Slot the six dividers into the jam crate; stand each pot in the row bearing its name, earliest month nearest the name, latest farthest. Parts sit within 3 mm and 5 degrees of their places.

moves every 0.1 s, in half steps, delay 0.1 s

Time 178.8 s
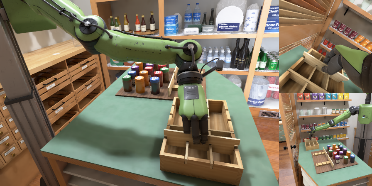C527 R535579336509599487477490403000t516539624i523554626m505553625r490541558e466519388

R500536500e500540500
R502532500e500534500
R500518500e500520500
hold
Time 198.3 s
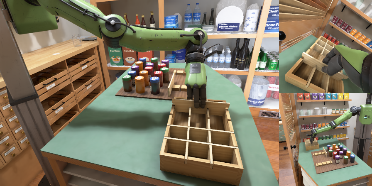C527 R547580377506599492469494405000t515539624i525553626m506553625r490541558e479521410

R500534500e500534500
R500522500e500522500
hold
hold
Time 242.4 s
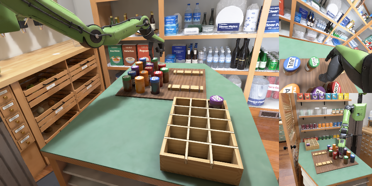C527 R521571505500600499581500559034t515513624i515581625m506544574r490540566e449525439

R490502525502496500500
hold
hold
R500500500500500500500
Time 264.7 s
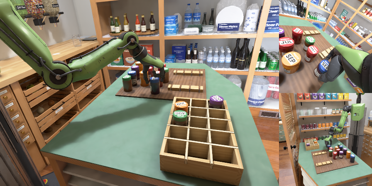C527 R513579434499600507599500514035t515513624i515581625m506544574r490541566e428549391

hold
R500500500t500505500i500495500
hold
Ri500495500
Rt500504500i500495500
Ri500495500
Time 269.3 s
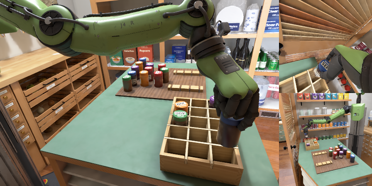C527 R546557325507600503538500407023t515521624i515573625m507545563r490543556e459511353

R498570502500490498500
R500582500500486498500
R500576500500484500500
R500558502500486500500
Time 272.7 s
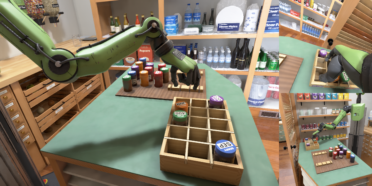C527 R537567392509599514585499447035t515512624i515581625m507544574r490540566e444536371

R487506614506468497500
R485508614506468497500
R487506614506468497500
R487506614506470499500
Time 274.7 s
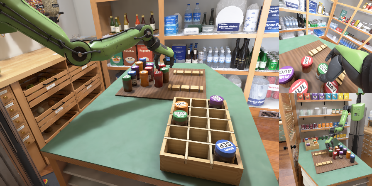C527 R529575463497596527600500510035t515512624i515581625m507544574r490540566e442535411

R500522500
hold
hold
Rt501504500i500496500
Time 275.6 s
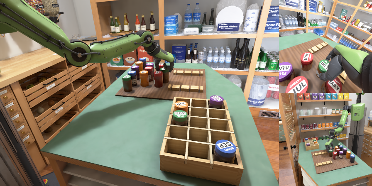C527 R529579463497596527600500509026t515518624i515575626m507544574r490540566e441536410

Rt500499500i500499500
Rt500505499i501492498m500500499r500500499
Rt501512498i502485497m500500497r500500497
Rt501517497i502482496
Rt501517497m500500497r500500497
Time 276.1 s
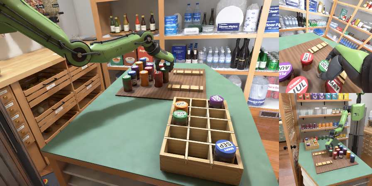C527 R529580463497596527600500509024t515519624i515573625m507544573r490540565e441536410

R498490500t501518497m500500497r500500497
R498476500m500500497
R500454502m500500497r500500497
R500436502i502483496m500500497r500501497
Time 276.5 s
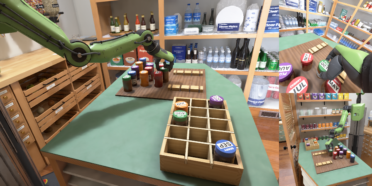C527 R529578463497596527600500509023t515520624i515573625m507544569r490540561e441536410

R500416500
R500408498m500500497r500501498
R503422490500504500500
R506446473500508500500m500500497r500501498
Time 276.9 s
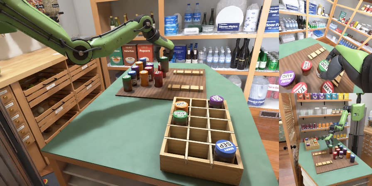C527 R529562463498596527600500509023t515520624i515573625m507544566r490541558e443534411

R513470443500518500500
R520482414500526500500
R522492395500532500500m500501499r500501499
R524496389500534500500
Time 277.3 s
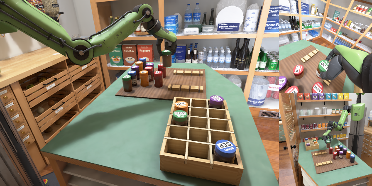C527 R531554452501596528600500497023t515520624i515573625m507544563r490542556e445534405

R523500387500534500500
R524500389500534500500
R523502387500536500500
R525502387500536500500
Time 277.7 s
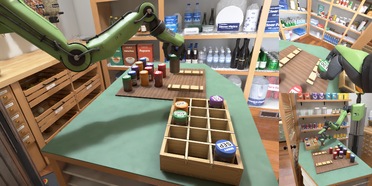C527 R536554429508596527596500473024t515520624i515573625m507545562r490543556e447535392

R525502387498536500500
R525502387498536500500
R523502387500538500500
R523502387500538500500
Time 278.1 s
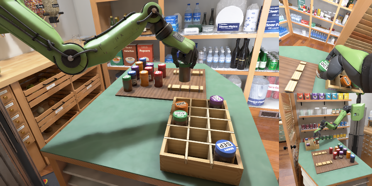C527 R542555406514596524586500449024t515520624i515573625m507545562r490543556e449533379

R523502387500536500500
R523500387498536500500
R523500387498534500500
R523500387500532500500
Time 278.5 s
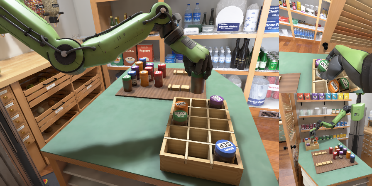C527 R547556383520596519569500428024t515520624i515573625m507545562r490543556e451529369

R524500391500530500500
R520500398500526500500
R514500418500520498500
R509500443500512498500
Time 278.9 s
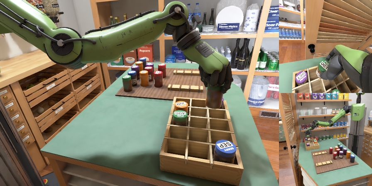C527 R553557360523596515552501415024t515520624i515573625m507545562r490543556e455522363

R503498472
R499496490498502500500
Rt502517496
hold
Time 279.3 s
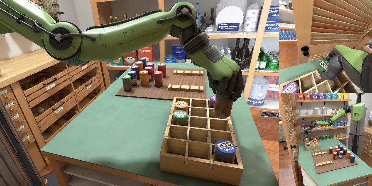C527 R554557352524596513547500412024t515520624i515573625m507545562r490543556e456519361

hold
R498498500500500500500
R498508502
R498526502500498500500
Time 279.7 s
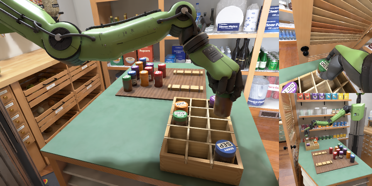C527 R554557352524596513547500412023t515520624i515573625m507545562r490543556e456519361

R498550502500496498500
R498572500500492498500
R500578500502490498500
R500572500500490500500
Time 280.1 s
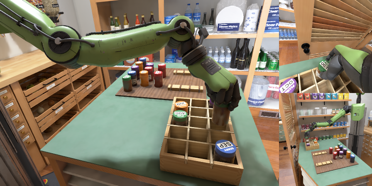C527 R554567352524596514550500413023t516520624i515573625m507545562r490543556e455522361

R500554500500492500500
R498534500500494500500
R498516500500496498500
R498506500
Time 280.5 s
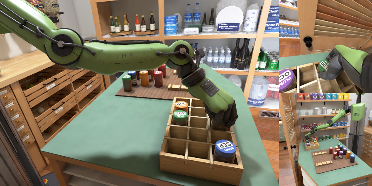C527 R554579352523596516555500417023t516520624i515573625m507545562r490543556e454523364

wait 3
R500500500t501508499i501491499
Rt500499500i500499500
Rt500499500i500502500
Rt500498500i500503500
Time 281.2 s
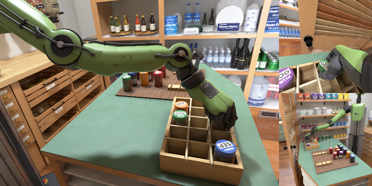C527 R554580352524596516556500417025t516519624i515574625m507545562r490543556e454523364

Rt500497500i500504500
R500498500t500494500i500506500m500499503r500499502
R500486500500502500500i500504500m500499507r500499505
R500470502500506500500m500498507r500499505
R496452504500508502500i500501500m500499507r500499505
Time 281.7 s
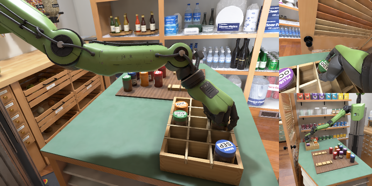C527 R554579352524596516555500417033t516514624i515580625m507544565r490542558e454523363

R493442515498506502500t499500500m500500505r500499505
R486446542498498502500r500499505
R477460571496488504500m500501502
R471478593495476507500
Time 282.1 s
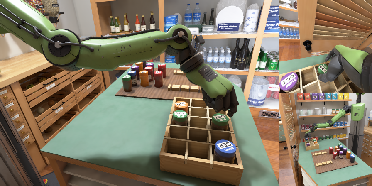C527 R553568356523596514553500415034t515512624i515581625m507543573r490541564e453524362

R467490600493466509500
R469500599493462511500
R473502593493462509500
R476506587493462507500
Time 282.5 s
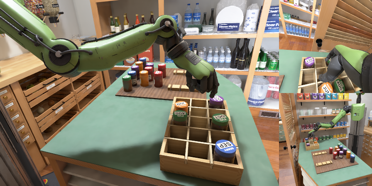C527 R546565375515598514570500428035t515513624i515581625m507544574r490540566e450530366

R475506581493462507500
R477506578491462507500
R477506576491460507500
R477506575490460505500
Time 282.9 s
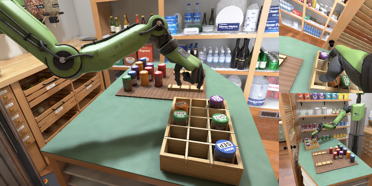C527 R540566391506599511587500450035t515513624i515581625m507544574r490540566e447534372

R477506573490462503500
R479504570492462503500
R479504570490462503500
R479504570490462501500
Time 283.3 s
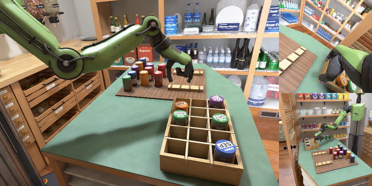C527 R535567406501600505597500476035t515513624i515581625m507544574r490540566e445537379

R477506571490462501500
R475506571490462501500
R475504571492462499500
R475504573492462499500
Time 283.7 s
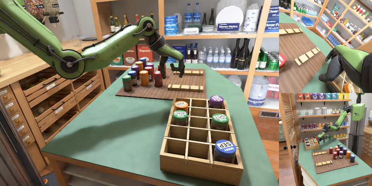C527 R531568420500600498600500504035t515513624i515581625m507544574r490540566e442539387

R475506573492460499500
R473506577492460497500
R471506577494462497500
R471506579494462497500
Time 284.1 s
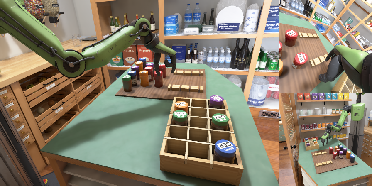C527 R526569434503600492595500532035t515513624i515581625m507544574r490540566e439541396

R471506577494464497500
R476506565496472498500
R482504546498482498500
R490500525500490500500
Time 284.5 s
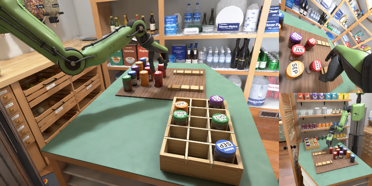C527 R520571449507599489584500554035t515513624i515581625m507544574r490540566e436541405

R497500508500496500500
hold
R500500500
R498502500
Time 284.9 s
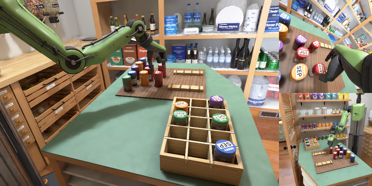C527 R519571452508599489581500558035t515513624i515581625m507544574r490540566e436541407

R498518500
R498536500
R498542500
R498536500
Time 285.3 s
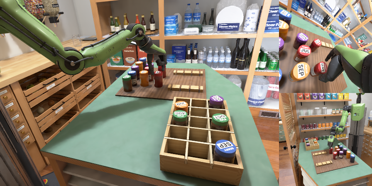C527 R519576452508599489581500558035t515513624i515581625m507544574r490540566e435542407

R500522500
hold
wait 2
Rt500505500i500495500
hold
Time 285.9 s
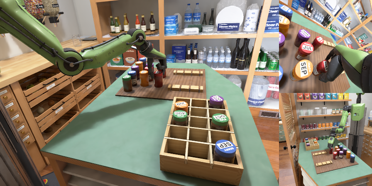C527 R519579452508599489581500558035t515513624i515581625m507544574r490540566e434542406

Rt500505500i500495500
Rt500504500i500495500
Rt500504500i500495500
Rt500504500i499500500
Rt500503499i500497499
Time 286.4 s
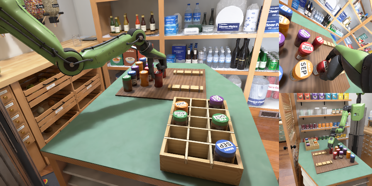C527 R519579452508599489581500558026t515519625i515575626m507544574r490540566e434542406

Rt501509498i501490498m500500498r500500498
Rt501515497i502483497m500500497r500500497
Rt501516497i502482497m500500497
R498494500t501517497i502482496m500500497r500500497
R498484500m500500497r500500497
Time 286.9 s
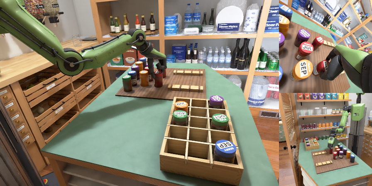C527 R519579452508599489581500558023t515520624i515573625m507544571r490540563e434542406

R500468496500502500500m500500497
R503450488500504500500m500500497r500500497
R503438470500510500500
R503432449500516500500m500500497r500501497
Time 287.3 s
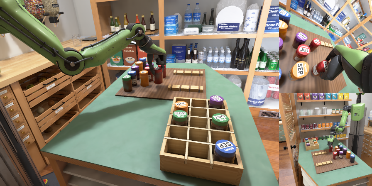C527 R519572450508599489583500556023t515520624i515572625m507544567r490541559e435542406

R503436427500524500500
R503446407500530500500m500500497r500501498
R504460397500536500500
R506472395500538500500
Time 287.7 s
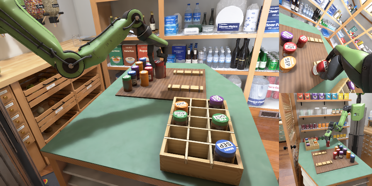C527 R520560434506599488592499540023t515520624i515572625m507544564r490542557e437542398

R506482397498540502500m500501499r500501499
R507486399498540502500
R505490403498540500500
R505494405500538500500
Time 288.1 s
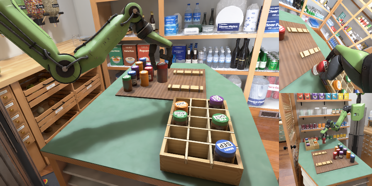C527 R521557413501599487599500513024t515520624i515572625m507545563r490543556e440542384

R505496407500538500500
R504500411498540500500
R504498415500540500500
R504498417500540500500
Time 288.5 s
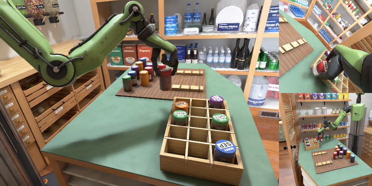C527 R521557395498599487599500484024t515520624i515572625m507545563r490543556e441539371

R502498419498538500500
R503500421498538500500
R503498425500538500500
R503498427500540500500
